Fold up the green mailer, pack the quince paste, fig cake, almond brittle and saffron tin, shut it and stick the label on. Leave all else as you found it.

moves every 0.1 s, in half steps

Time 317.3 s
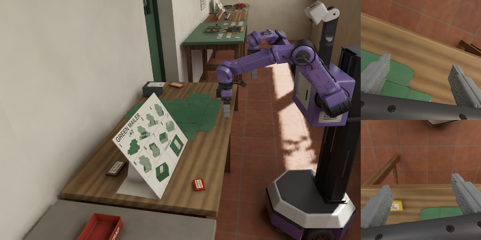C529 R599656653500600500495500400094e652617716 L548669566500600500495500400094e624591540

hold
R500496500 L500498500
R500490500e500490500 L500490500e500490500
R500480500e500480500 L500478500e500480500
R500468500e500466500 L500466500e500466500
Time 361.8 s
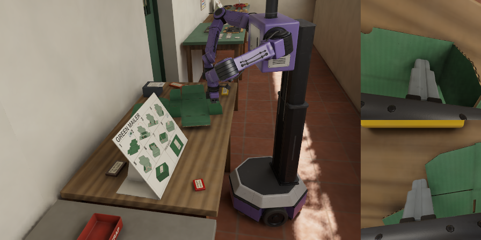C529 R537694699500600500500500400000e565583754 L538697625500600500501500400000e546607549

R500530498 L500508498
R500512490
R500504482
R500500480
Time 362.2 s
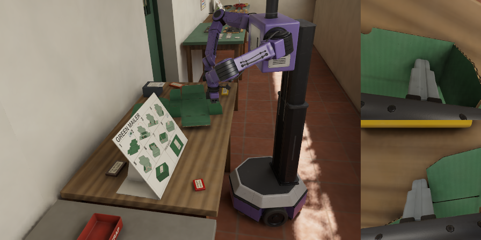C529 R537698699500600500500500400000e563584753 L538697625500600499501499400000e546607549

R498496482
R498490488490500500500
R498482488474500500500
R498470486460500500500
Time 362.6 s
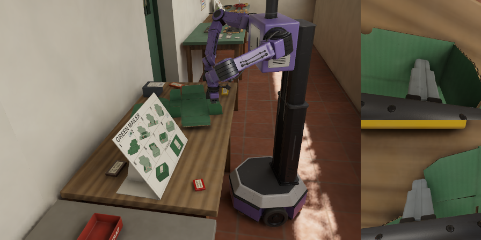C529 R537697697500600497501497400000e564584754 L538697625500600499501499400000e546607549

R500460482452500500500
R498452472448500500500
R498446458448500502500
R496448440450500502500
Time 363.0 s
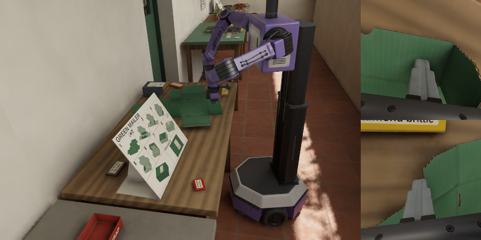C529 R538690695501596471501471404000e578586762 L538697625500600499501499400000e546607549

R496454424456500502500
R496474448474500500500
R496492512500500500500e520506508
R500518564524500500500e520502508
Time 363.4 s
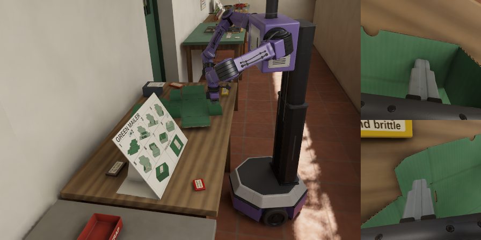C529 R537684687501590456501456410000e581587764 L538697625500600500501500400000e546607549

R500546584538500500500e498498500
R500564568546500500500
R498568542546500500500
R498554508546500500500
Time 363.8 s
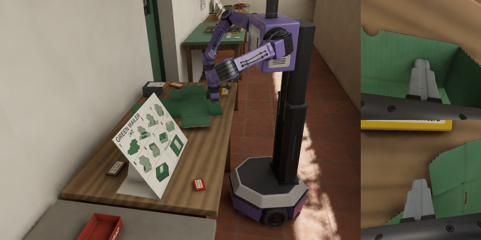C529 R537693699501597477501477403000e577586762 L538697625500600499501499400000e546607549

R498534478546500500500
R498510464530500500500
R498492468500500500500
R498476480474500500500e544508532
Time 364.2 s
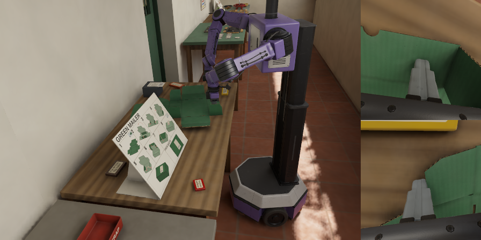C529 R537696695501600495501495400000e563583753 L538697625500600500501500400000e546607549

R498462482456500500500
R500454474450500502500
R498448462450500502500
R498450446452500502500
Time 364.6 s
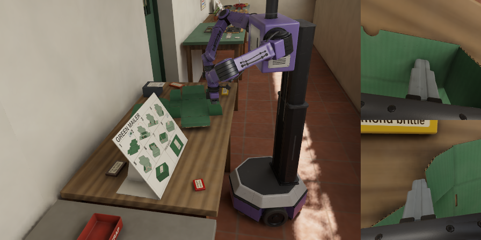C529 R538690691501596470501470404000e576586761 L538697625500600499501499400000e546607549

R496456430456500502500
R496472420470500502500
R496488414490500500500
R498508414512500498500e398476438
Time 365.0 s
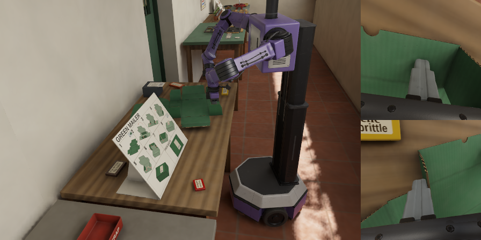C529 R537684680500589454501454411000e575586761 L538697625500600499501499400000e546607549

R498524414530500498500e368468404
R498538422540500500500e364476382
R498550434544500500500
R498550452538500502500
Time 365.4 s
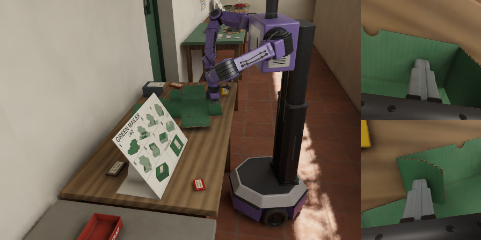C529 R538689667501596471501471404000e555582744 L538697625500600499501499400000e546607549

R498546468526500502500
R498532482
R500520492
R498490510496500500500
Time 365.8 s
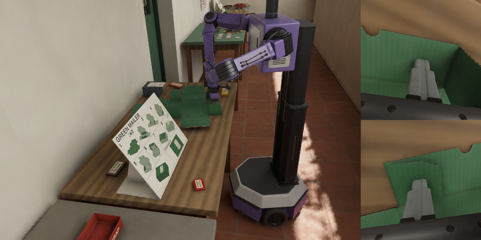C529 R538695663500598483501483402000e547583733 L538697625500600500501500400000e546607549

R500452532488500500500
R500432564486502500500e578464598 L500492500
R500436598e604470616 L500464500
R504432602 L500432500
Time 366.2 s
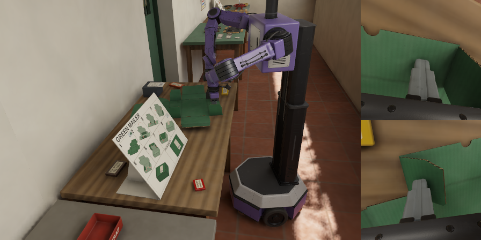C529 R537687671500597477501477403000e556579745 L538696625500600500501500400000e546606549

R510412580 L500404500
R514408544498498498500 L500390498
R512434518500498498500 L500384496e498428486
L500404498e500444488
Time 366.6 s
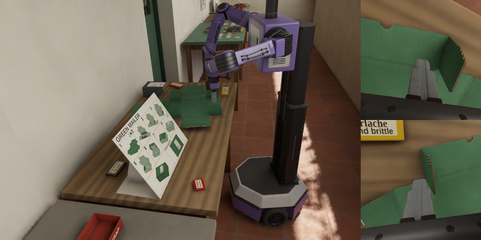C529 R539674681500597475501475403000e571574757 L538679625500600500501500400000e545596546

L500438500e502470490
R498498502 Le500484498
Re502504504 L500490500
hold
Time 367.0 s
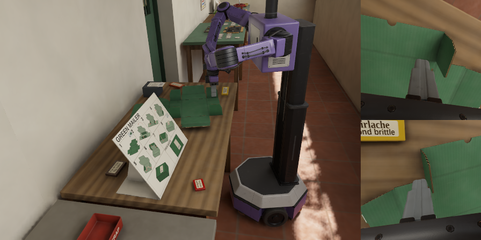C529 R539673682500597476501476403000e571573757 L538672625500600500501500400000e546591545

hold
hold
hold
hold
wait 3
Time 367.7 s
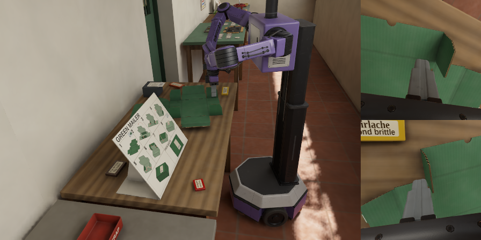C529 R539673682500597476501476403000e572574757 L538672625500600500501500400000e546591545

R500498482510502512536 L504504502494512506524
R500498466518504524500 L508508504488524514500
R500510456524506534500 L510512506482534518500
R498526460526506538500 L510512504480538520500
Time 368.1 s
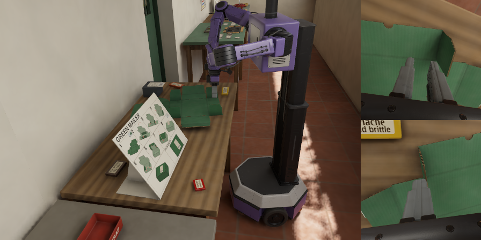C529 R539673678490598484501484401000e566571752 L539673625494600495491494401024e544590549

R496544474526506538500 L510512506480540520500
R494556488524504538500 L510512506480540520500e486500546
R494572496518504530500 L510512508480540522500
R496582498512502522500 L512512508480540522500
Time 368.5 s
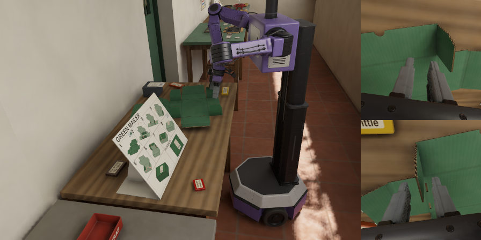C529 R538682675471596498500498400036e553574740 L540675626481597486471481406024e542589556

R498564498 L510510508480540522500e490500552
R500538500502500506464 L510510510480540520500e490500550
L510510510480540520500e492502550
L512510510480540520500e494502554
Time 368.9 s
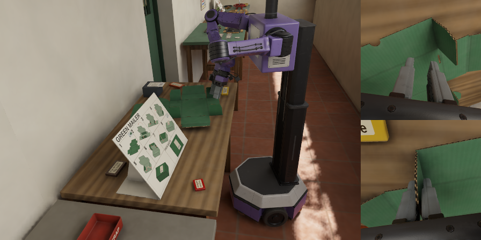C529 R538689675466594500500500400007e549581736 L542676627467592481454467418024e540589565

R500502498 L510510510480540520500
R500502496500500498500 L510510510480540520500
R496500496500500486500 L510510510480540520500
R494496498500500474500 L510510510482540522500e502504556
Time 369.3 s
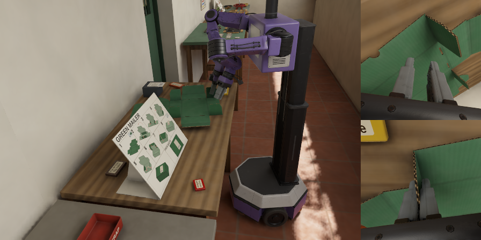C529 R538689675467594500500500400006e549580735 L544678629452586480442452434024e540589574

R490492498500500462500 L510510512482540522500e502506552
R486492500500500458500 L510510512482540520500e506510554
R484492498498500456500 L510510512480540520500e508510556
R484492498498502456500 L510510514480540520500e508510552
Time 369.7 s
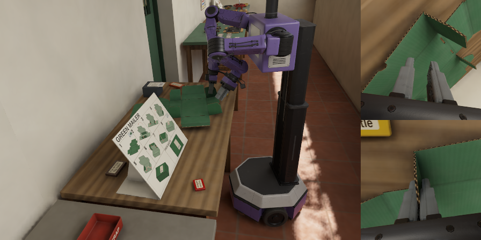C529 R536688675487599501500501400007e549574733 L545680631439577483435439454024e540590582

R484492498498502456500 L510510514480540520500
R484494498498502456500 L510510514480540520500
R484494498498502456500 L512510514480540520500e510522540
R484494498496500458500 L512510514480540520500e508536524
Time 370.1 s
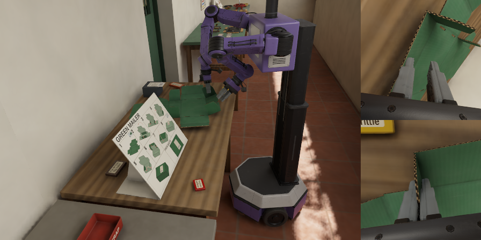C529 R533687674510599501500501400007e548574732 L547681633428568490435428477024e541592590

R488496498496500468500 L514510516480538520500e508550514
R494498498498500480500 L512508514482536520500e506552502
L510506512488528514500e506538502
L506504506492516508500e504524500
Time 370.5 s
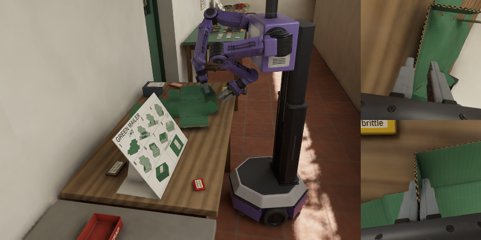C529 R532686674523597500500500400006e547577731 L549683636420560499440420497024e542600592

hold
R502502500 L500500500
hold
hold
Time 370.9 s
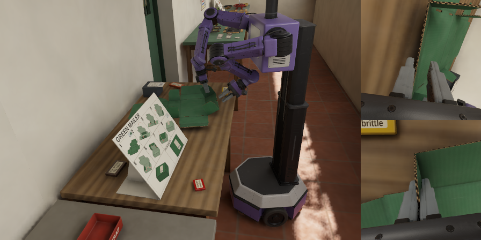C529 R532686674523597500500500400006e547577731 L549683636419559500441419500024e543601592

L486514500502500514500e506530500
L472530502502500524500e512554500
L458538502500502524500e510550498
L450538502e506526498
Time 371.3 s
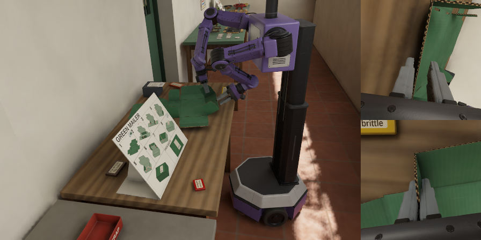C529 R532686674523597500500500400006e547577731 L544687636413550500450413500024e544607592

L444534502e500502498
L444532502e498494498
L458522502
hold
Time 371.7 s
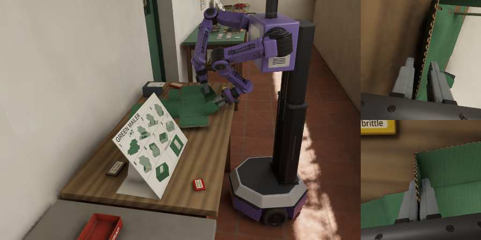C529 R532686674523597500500500400006e547577731 L536692636413548501452413501024e544607591

L490504500
hold
hold
L500500500500500500476
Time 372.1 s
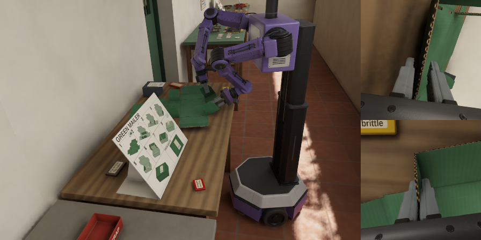C529 R532686674523597500500500400006e547577731 L536692636413549501451413501024e544606591

hold
hold
hold
R502502500500500498523
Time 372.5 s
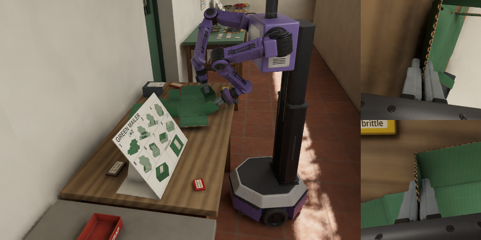C529 R532686674523597500500500400006e547577731 L536692636413548501452413501007e544607591

hold
hold
hold
R498492500 L500502500500498498500
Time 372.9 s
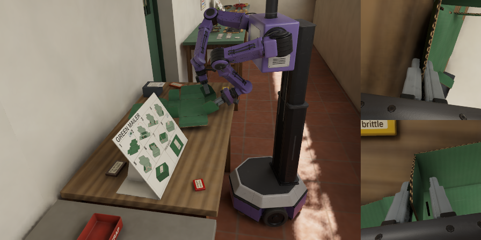C529 R532686674524597500500500400029e546578731 L536692636412548501452412501007e544607591

R490460500500500504500
R478422498500500508500e520454516 L500500498500498496500
R462396498500500514500e528440520 L498496498500498484500
R448390496500500516500e528442516 L494492498500500468500
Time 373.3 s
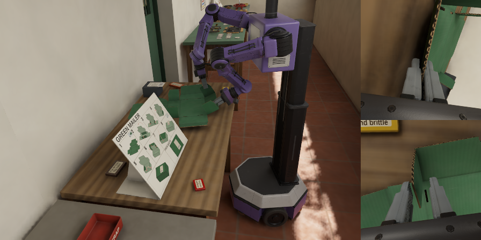C529 R528675674519598500500500400029e549572733 L535692636414551501449414500007e543606591

R422416494500500520500e514460500 L492490498498500458500
R398450492502500520500e496484484 L490490500498500452500
R376480490502500520500 L490490500498500450500
R366498490502500520500 L488490500498498448500
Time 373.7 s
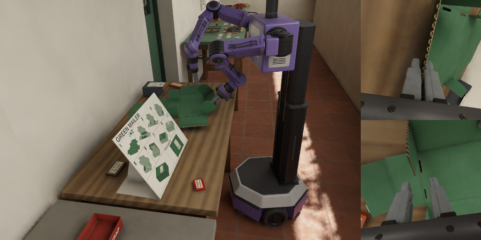C529 R512666673508600500500500400029e550567731 L534690636429571501429429501008e541596585

R364506488500500522500e468526456 L488490500498498448500
R364508490500500522500e468532454 L486490500498498448500
R364514492500500524500e468540454 L486492500498500450500
R364520494500500524500e470544452 L484492502498500450500
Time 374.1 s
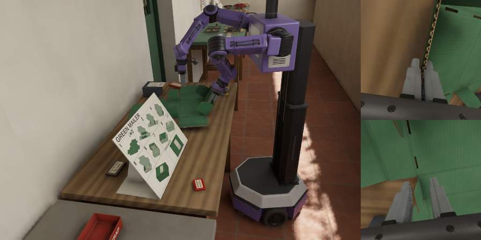C529 R490668671497600500500500400029e545572724 L532689636451587500413451501008e540588575

R366530498500500524500e468552446 L484494502500500450500
R368536500500500524500e470560444 L484494502500498450500
R368542504500500524500e472568438 L484496500500498450500
R376542504500500522500e476572434 L484496500500500450500
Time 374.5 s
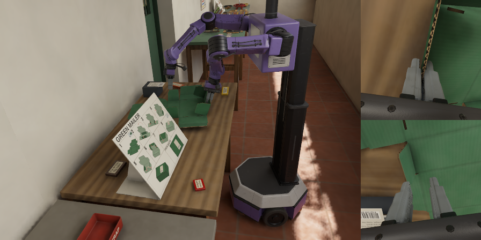C529 R469673670485599500500500400029e540581715 L529688636476597500403476501008e540586568

R410530502500500518500e486556454 L484498500500500450500
R450518500 L484498502500500452500
L488500502500500466500
hold
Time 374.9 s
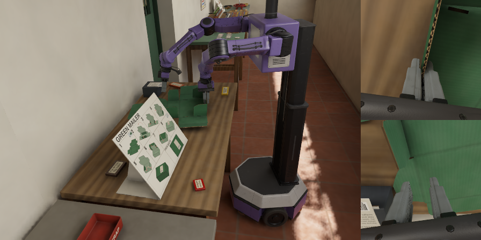C529 R460676670480598500500500400029e538588709 L527687636499600500400499501007e540588565

hold
hold
L502502500500500498500
hold
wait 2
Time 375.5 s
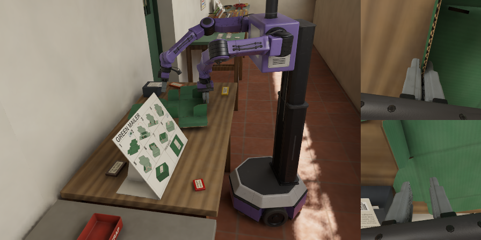C529 R460676670479598500500500400029e538588709 L527687636501600500400501500007e540589565

R492522508500500500470
R486542516
R492558528
R504554536
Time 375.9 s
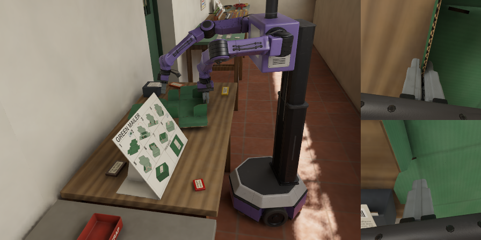C529 R459682673479598500500500400000e538592707 L527687636501600500400501500007e540589565

R520538530
R530516518
R538492506
R542472502500500502500
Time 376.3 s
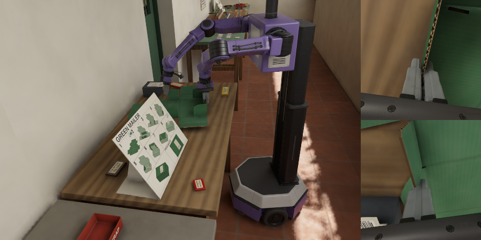C529 R463685676479598500500500400000e539591712 L527687636501600500400501501007e540589565

R554460498500500504500e514438548
R564454498500500506500e518432550
R574454498500500506500e524428550
R580460498500500504500e526436546
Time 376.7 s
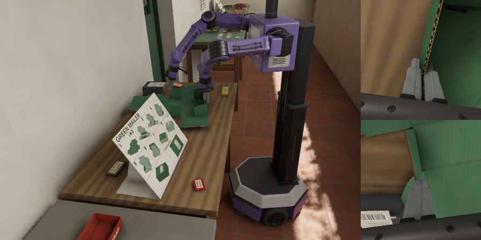C529 R472676676473596500499500400000e541580719 L528687636502600500400502501007e540589565

R586476498500500502500
R590494498500500502500
R588508500500500502500
R584518500500500502500
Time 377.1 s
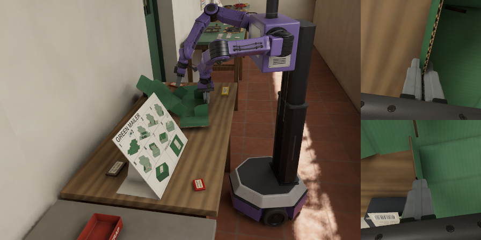C529 R485672675470595500500500400000e546571725 L528687636502600500400502501007e540589565

R572526500e512484514
R560532500e506496510
R552536500500500488500e500508506
R548540500500500476500e494516500
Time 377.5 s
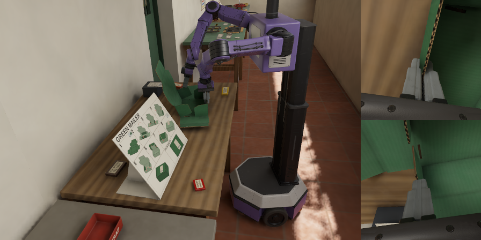C529 R496675675471596500500500400000e548568728 L528687636502600500400502501007e540589565

R548536500500500466500e492520498
R550532498500500462500e492522498
R552528496500500462500e492526500
R550524496500500464500
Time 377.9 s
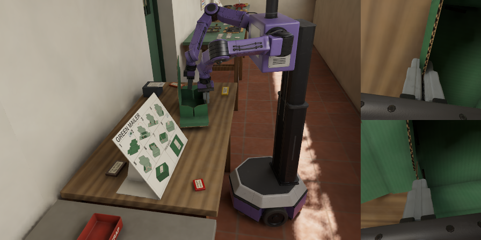C529 R504679675490600500499500400000e547570728 L527687636502600500400502501007e540589565

R536518498498500472500
hold
hold
R502506500500500496500
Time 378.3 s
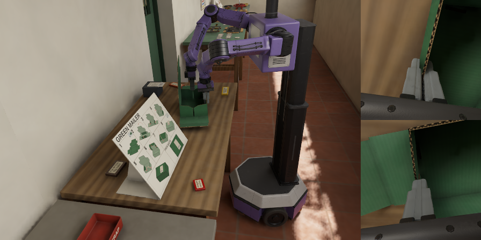C529 R508680675500600499499499400000e546573728 L527687636501600500400501501007e540589565

hold
hold
L496502500500498500518
hold
hold
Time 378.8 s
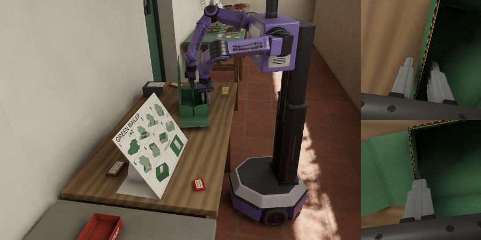C529 R508680675500600500499500400000e546573728 L527687636501600500400501501025e540589565

hold
L500484500500496500500
L500452500500490500500e502470490
L498432500500480500500e504454484
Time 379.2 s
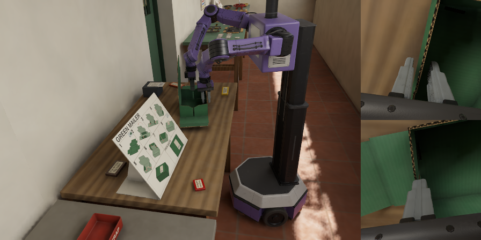C529 R508680675500600500499500400000e546573728 L527685636501600500400501499025e540588565

L498432498500468500500e504454490
L496444496498458500500e506454488
L492454492498452500500e506460492
L486462486500448500511e506466490
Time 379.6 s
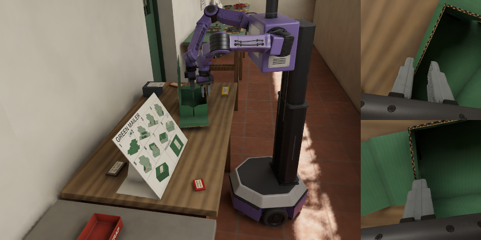C529 R508680675500600500499500400000e546573728 L526675636501600500402501478025e541580563

L480470478500448500500e508468482
L476480472500448500500e508474480
L472490468500450500500e506484482
L470496466498450500500e506486482
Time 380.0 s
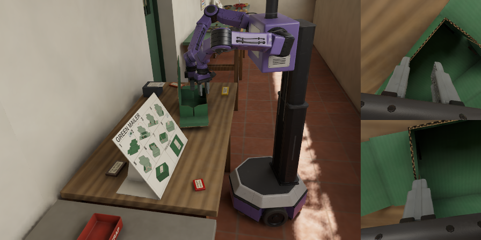C529 R508680675500600500499500400000e546573728 L523671632500600501413501451036e542576560

L470500466498450500500
L470502466500448500500
L470502466500448500500
L470502466500450500500
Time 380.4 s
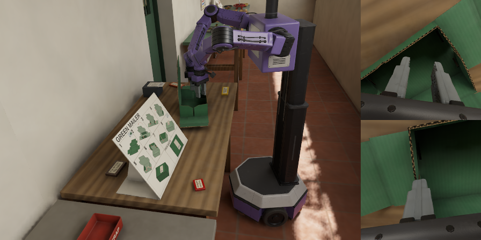C529 R508680675500600500499500400000e546573728 L519671626500600500430501429036e543574558

L470502466500450500500e506492482
L470502466500450500500e504496486
L468502464498448500500e504496486
L470502464498448500500
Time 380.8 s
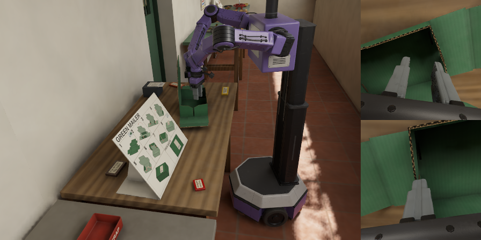C529 R508680675500600500499500400000e546573728 L514671620500600500453500412036e544572555

L470504466498450500500
L472508468500450500500
L472514470500450502500
L476532474500454502500e498512498
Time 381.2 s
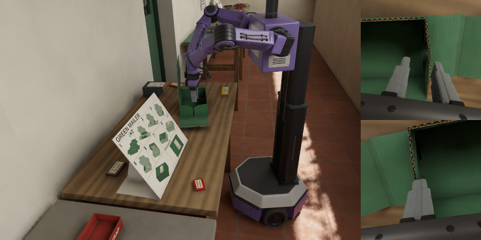C529 R508680675500600500499500400000e546573728 L509672615500600500480500402036e545571554

L482558480500462500500e492530506
L490580488500474500500e486546516
L494594496e484556522
L498588502e486552524
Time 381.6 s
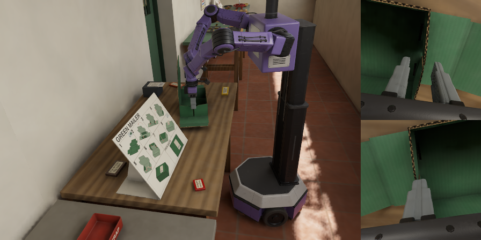C529 R508680675500600500499500400000e546573728 L507683612500600500497500400036e543577556

L500572506e490544520
L500546506e492532518
L502524504500500500500e496520508
L500510502
